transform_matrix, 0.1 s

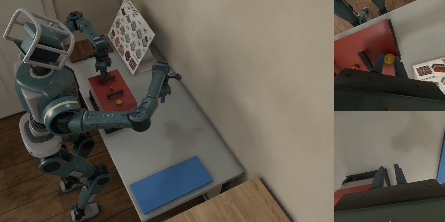R 522 -176 996, 0 0 -100, -1 -100 0, 28. L 330 119 979, -1 0 -100, 54 84 0, 27. Base. Camera -24 -1195 2319, 31 55 -78, 89 -46 3
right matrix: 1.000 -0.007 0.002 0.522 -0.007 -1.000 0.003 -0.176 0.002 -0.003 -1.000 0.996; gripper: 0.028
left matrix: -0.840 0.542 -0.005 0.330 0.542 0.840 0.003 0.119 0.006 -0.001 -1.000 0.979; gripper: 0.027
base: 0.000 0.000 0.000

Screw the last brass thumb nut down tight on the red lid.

right matrix: 1.000 -0.007 0.002 0.522 -0.007 -1.000 0.003 -0.175 0.002 -0.003 -1.000 0.996
left matrix: -0.826 0.564 -0.005 0.329 0.564 0.826 0.004 0.120 0.006 0.000 -1.000 0.978; gripper: 0.038
